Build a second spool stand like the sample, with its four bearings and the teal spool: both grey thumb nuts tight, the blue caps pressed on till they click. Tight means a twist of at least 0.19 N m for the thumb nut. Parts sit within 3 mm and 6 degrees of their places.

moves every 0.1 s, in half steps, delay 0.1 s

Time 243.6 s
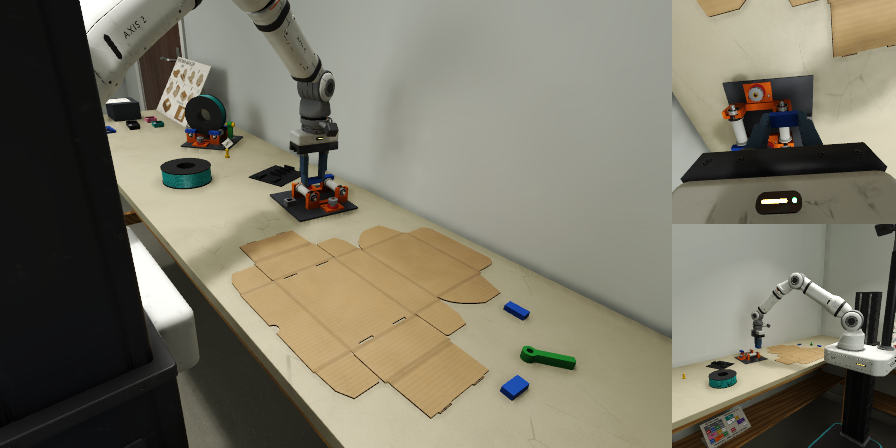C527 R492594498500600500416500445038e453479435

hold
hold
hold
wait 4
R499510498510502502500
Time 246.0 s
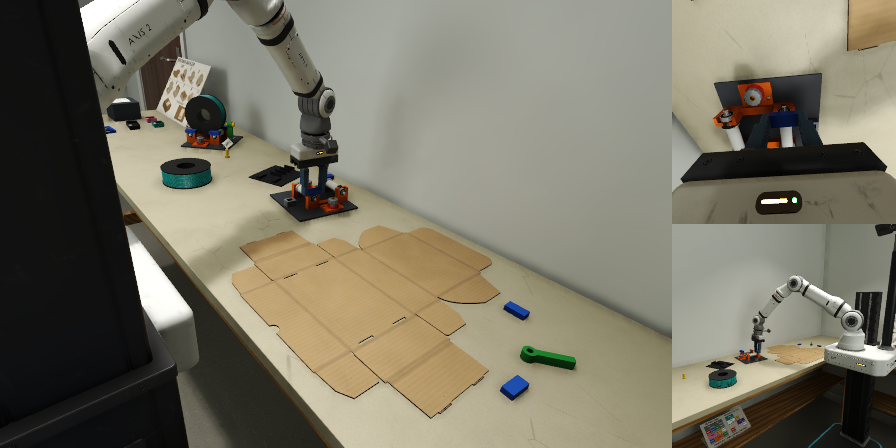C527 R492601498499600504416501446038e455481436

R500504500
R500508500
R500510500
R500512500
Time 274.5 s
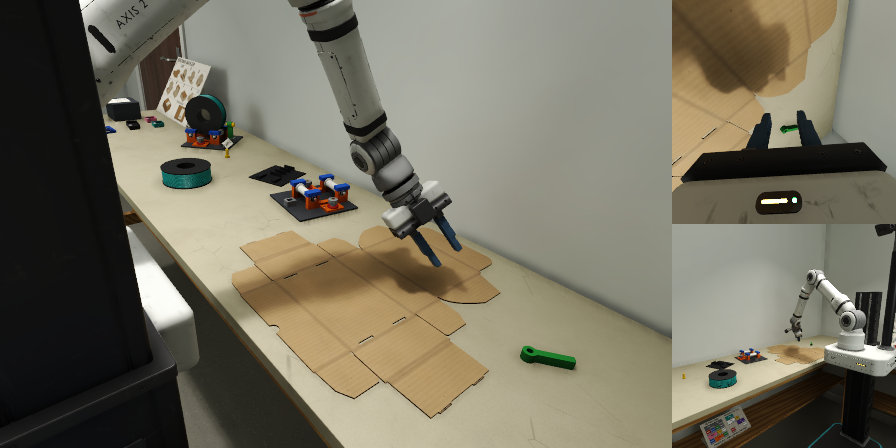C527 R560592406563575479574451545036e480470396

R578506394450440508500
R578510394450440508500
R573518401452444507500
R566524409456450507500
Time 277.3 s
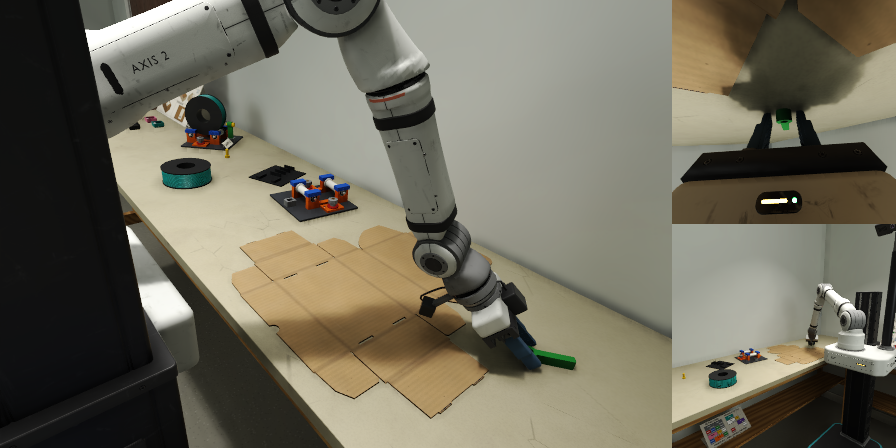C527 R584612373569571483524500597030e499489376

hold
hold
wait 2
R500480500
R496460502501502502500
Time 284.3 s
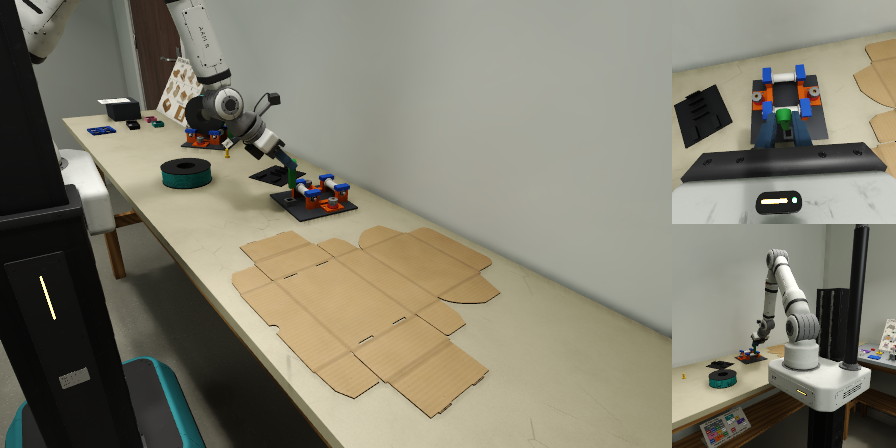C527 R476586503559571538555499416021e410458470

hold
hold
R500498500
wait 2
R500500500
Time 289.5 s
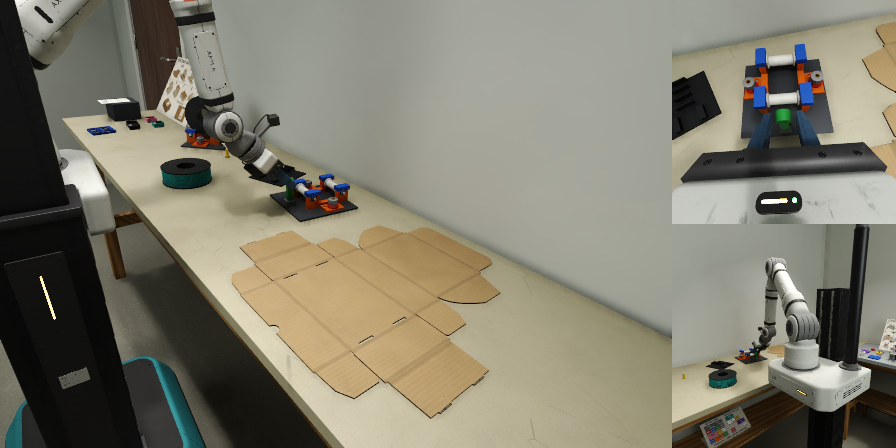C527 R475595500558572539555500416034e416464470

R476460501493494499500
R471474531479480502500
R463488558465466502500
R453498579454454503500
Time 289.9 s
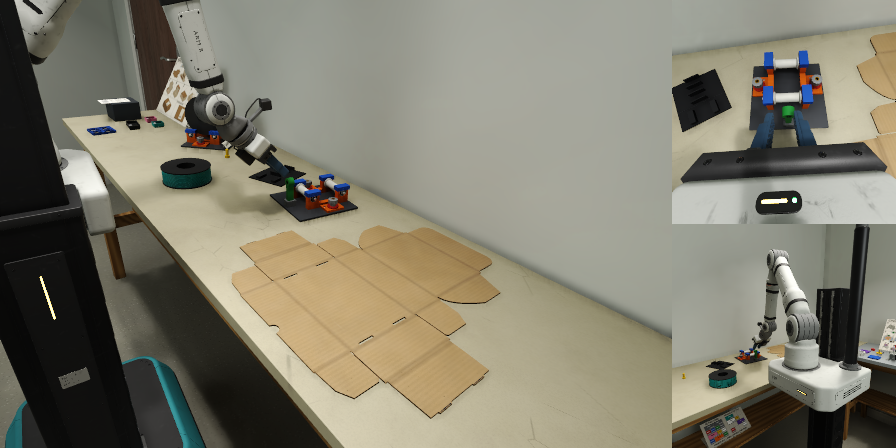C527 R470588501556574537560495420028e408456470

R447502589452446507500
R441506594454442511500
R443508590458444511500
R454508576470452511500
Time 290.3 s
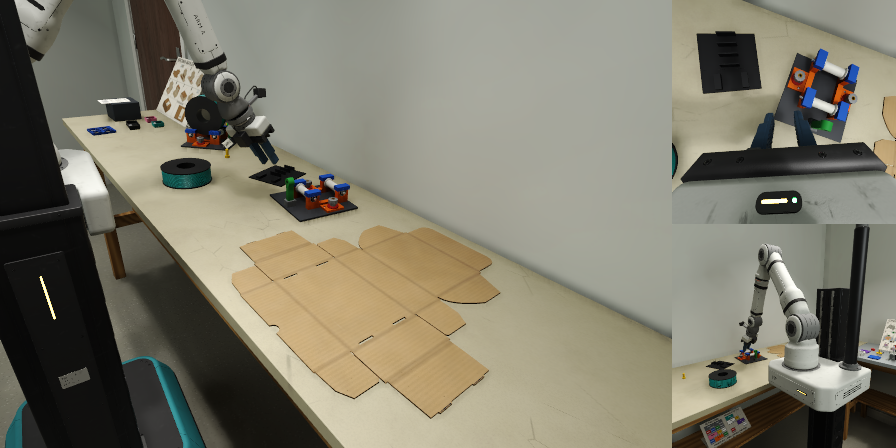C527 R460588518541587528584476452028e399454480

R464506557479464511500
R468506546486470512500
R471504544488472511500
R468504555484466513500
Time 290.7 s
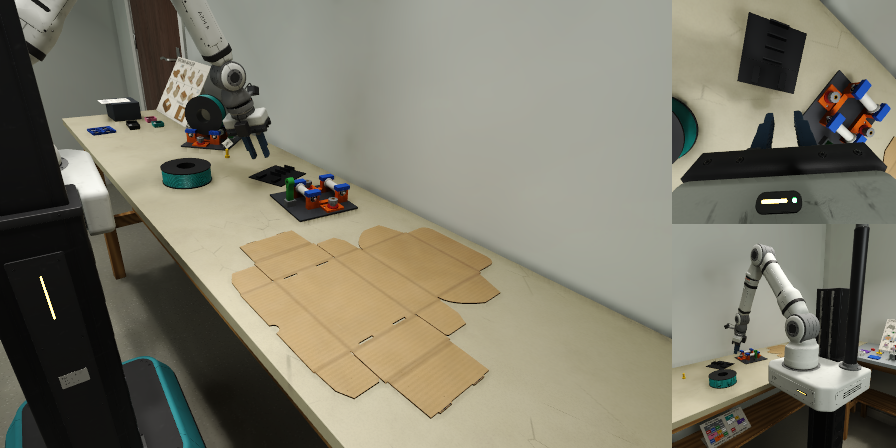C527 R452589531526594521596477482028e397456488

R455508578483450520500
R443510595483438527500
R439510599487434532500
R439508599493434535500
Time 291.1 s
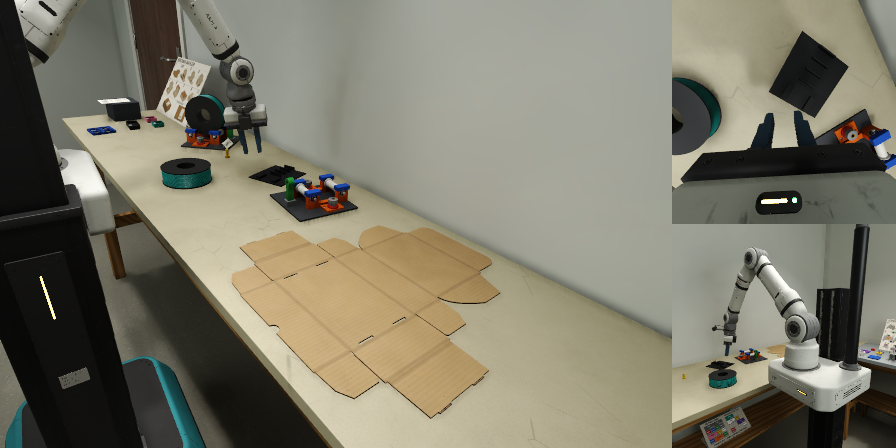C527 R443591546508599515598490516028e396460496

R442508596502434538500
R443510595509436538500
R446510591516438539500
R447510589520438539500
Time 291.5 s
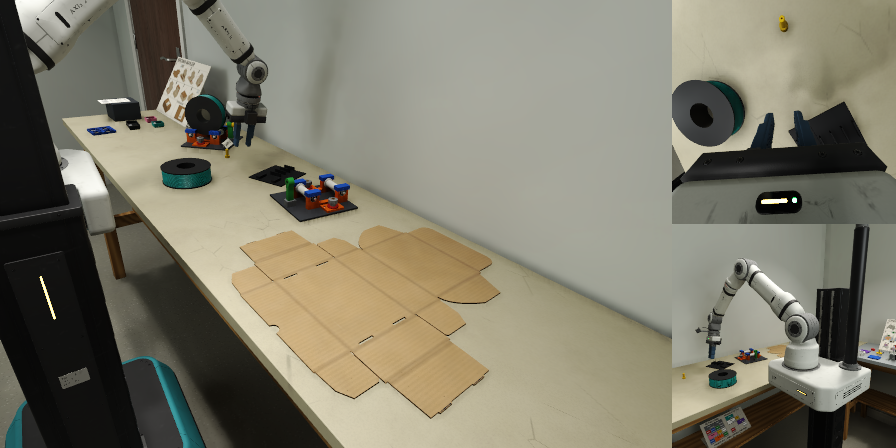C527 R431592566476597510580513559028e399473509

R450510585527440538500
R450512582531442538500
R453514579535444536500
R459518569535450532500
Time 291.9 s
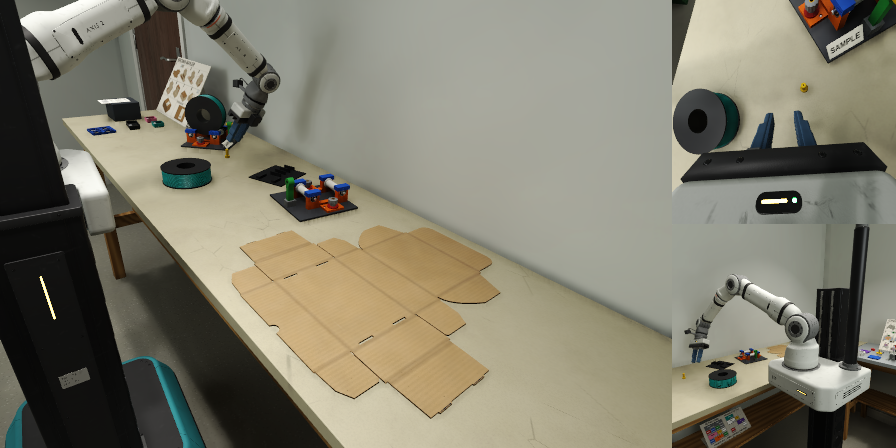C527 R420594584447585509542517589028e403491519

R466520556532460526500
R476516537525472518500
hold
hold
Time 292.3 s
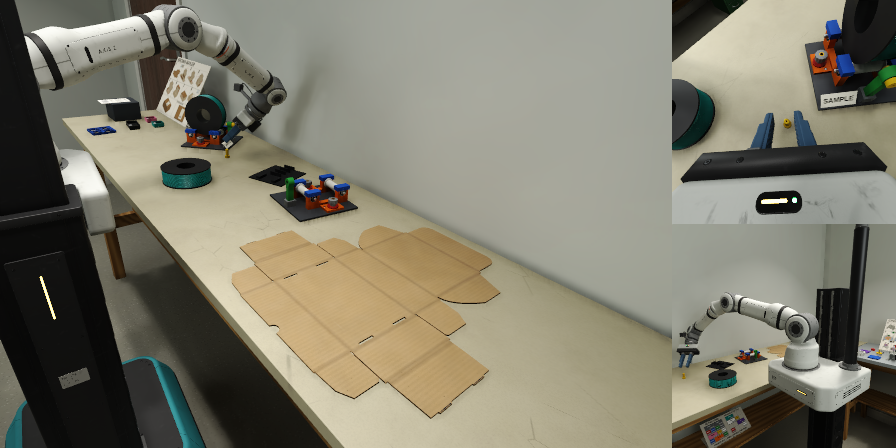C527 R413598596430571506511502599028e405511527

hold
hold
R501500502500500500500
hold
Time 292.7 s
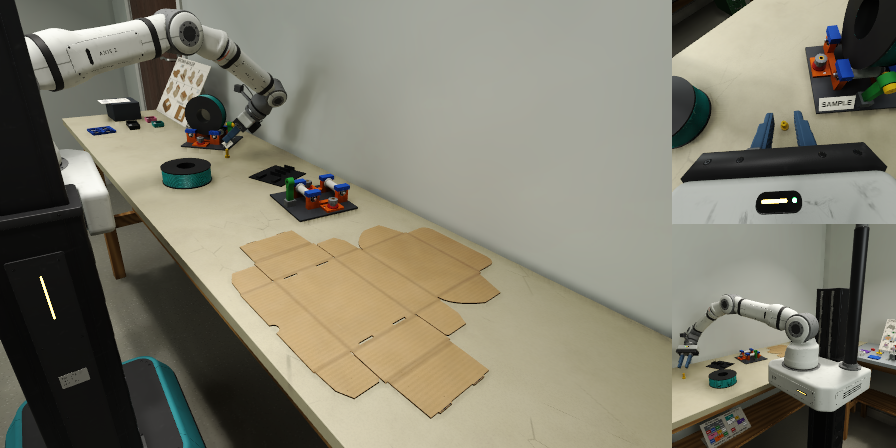C527 R413598596430571507510500599028e405512527

R500500500
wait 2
R503516496
R505532493
R505542493
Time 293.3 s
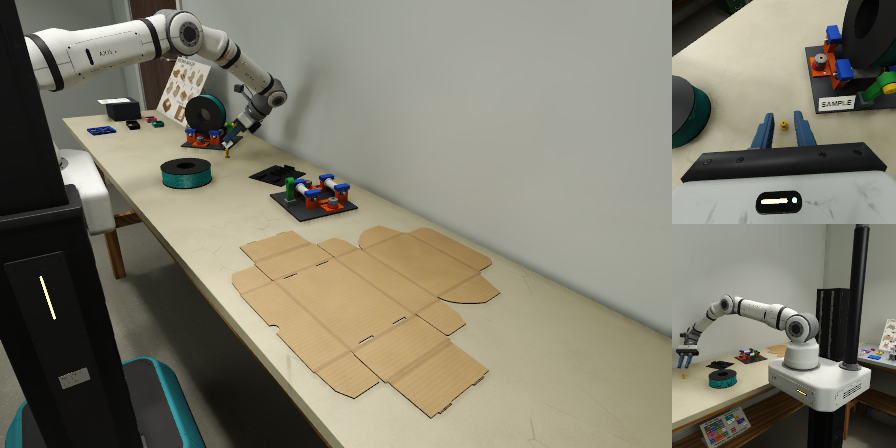C527 R413599596430571507510500599028e405513527

R503540496
R501538497
R502532499
hold
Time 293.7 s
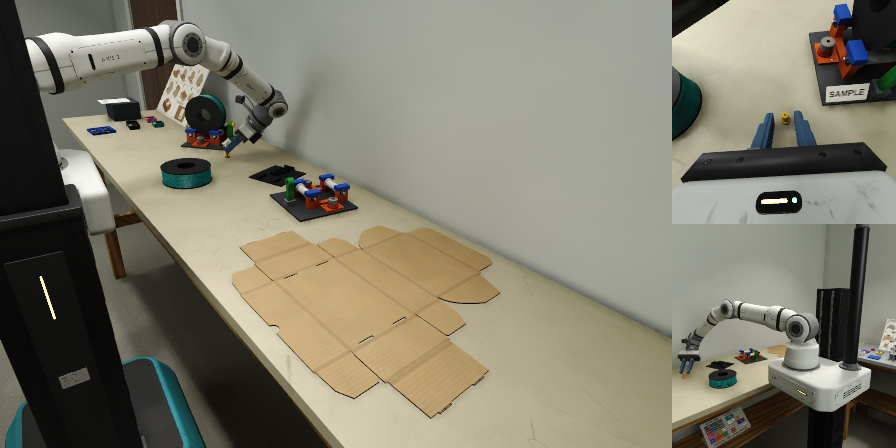C527 R413607595430571507510500600028e406519527

R500506500
hold
R500500500500500500472
hold
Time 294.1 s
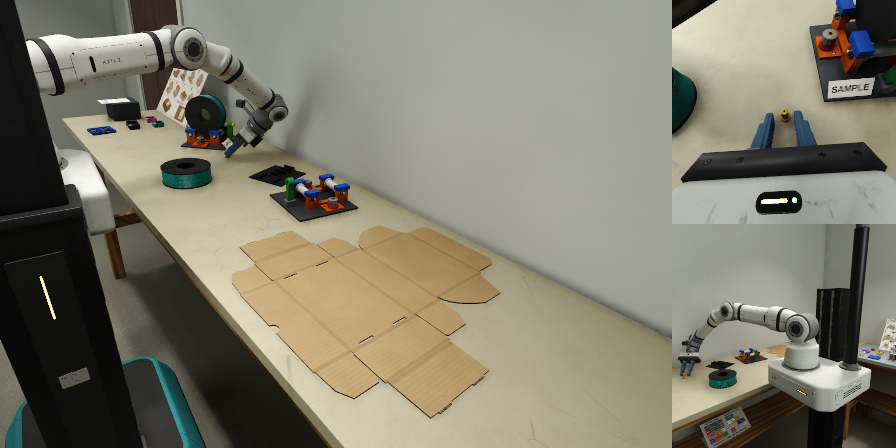C527 R414610595430571507510500599028e406521527

hold
hold
hold
hold
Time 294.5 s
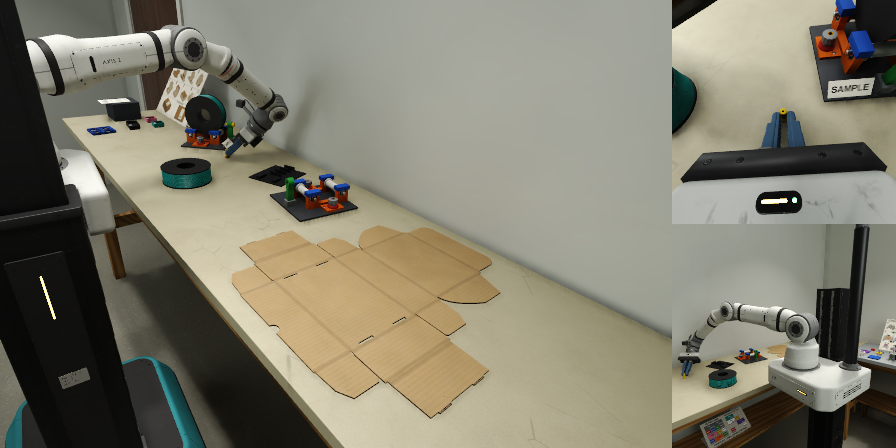C527 R414610595430571507510500599008e406521527

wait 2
R498488501500500491500
R498478501498500479500
R497476499496500457500
R497486499494500440500
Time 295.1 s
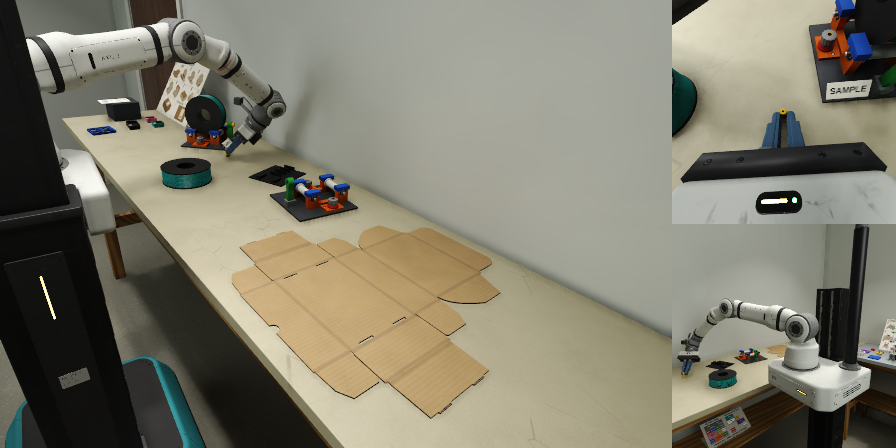C527 R414608595434575507510500599008e405515528

R496494500493500429500
R497498499492500428500
R497500499492500428500
R499498498491500426500
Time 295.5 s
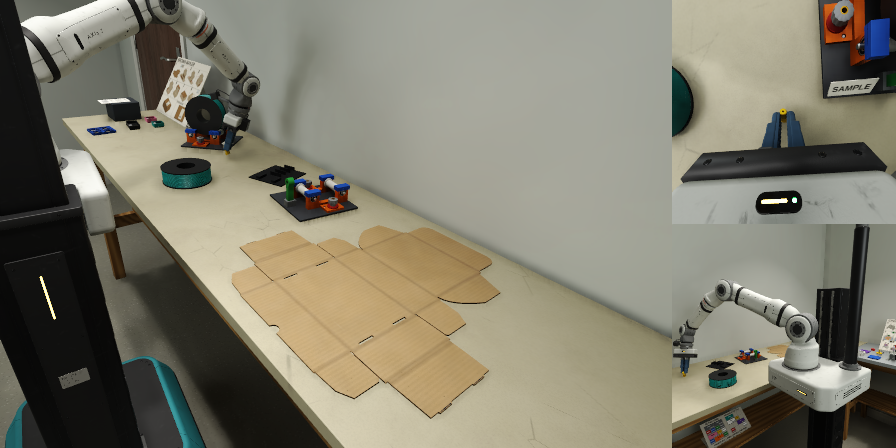C527 R413606595474596502510500599008e391494529

R497500499491500426500
R496502502493500427500
R498506501493500427500
R498508501492500425500
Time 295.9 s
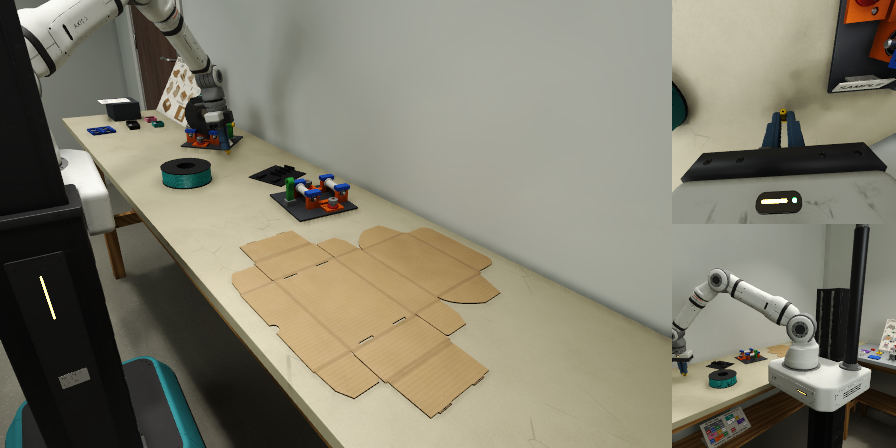C527 R412606594524597497510501599008e375486532

R499512503493500427500
R499512503493500431500
R500510500495500442500
R498506501497500456500
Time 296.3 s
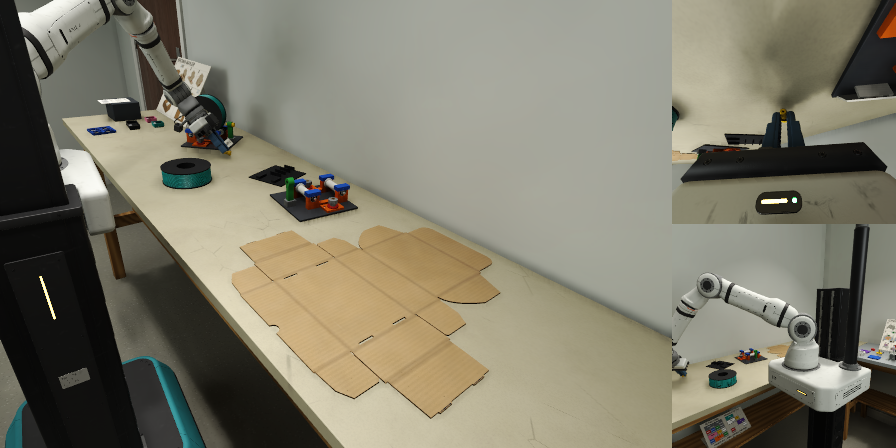C527 R412608595567574493510500600008e362494539

R499504503499500476500
R500502500
hold
hold
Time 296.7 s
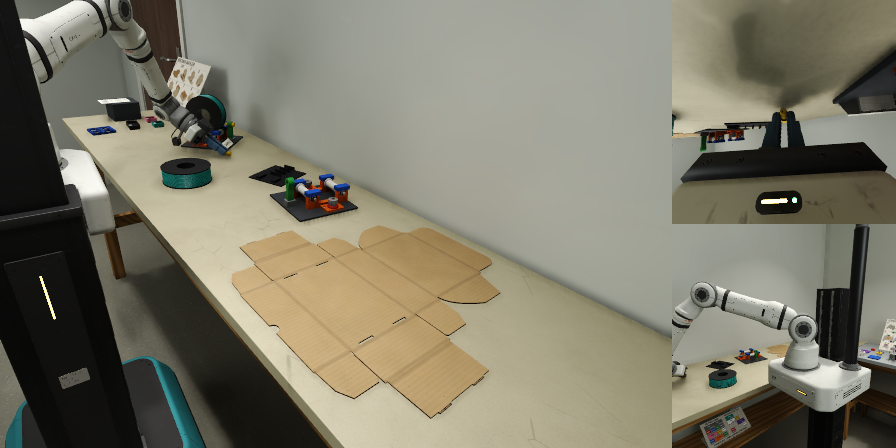C527 R412609595580559492510500600008e357502542

hold
R500502500
R502506499
R502508499
R500508500
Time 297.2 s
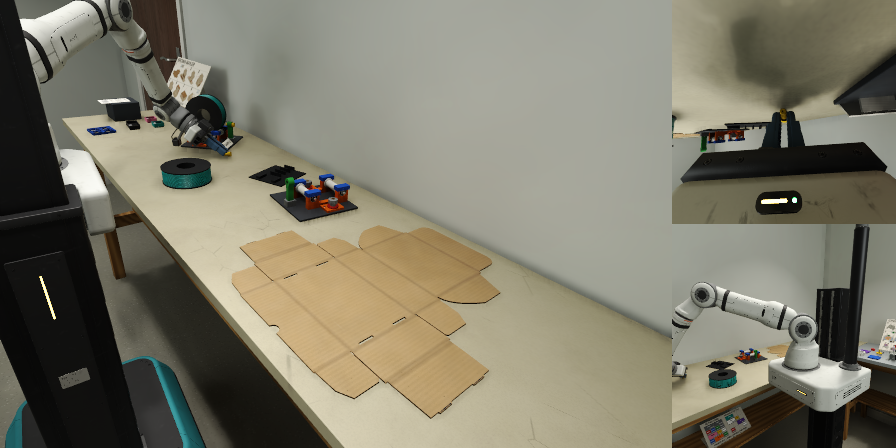C527 R412610595580559492510500600008e357502543

R500506500
R500508500
R500500500
hold
